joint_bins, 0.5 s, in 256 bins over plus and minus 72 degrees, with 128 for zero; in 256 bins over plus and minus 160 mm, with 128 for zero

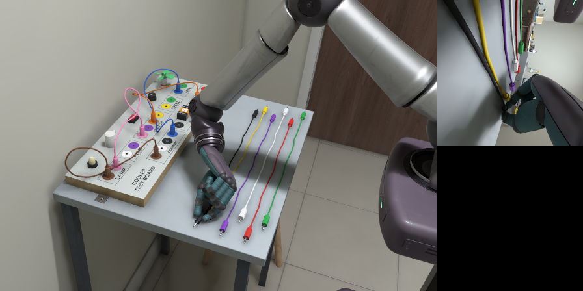R joints 8 62 5 85 47 82 143, 492 146 834, 21 80 -56, -96 26 1, 0, tips 15 37 124, 16 59 126, 7 44 68, -10 40 60, -21 39 54. Torso joints 670. Base. Camera 288 787 1534, 22 -76 -61, -94 -32 7

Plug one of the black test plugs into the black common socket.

128 124 128 130 128 130 130 1 128 128 128 128 128 128 128 128 126 128 129 127 128 128 128 128 128 128 128
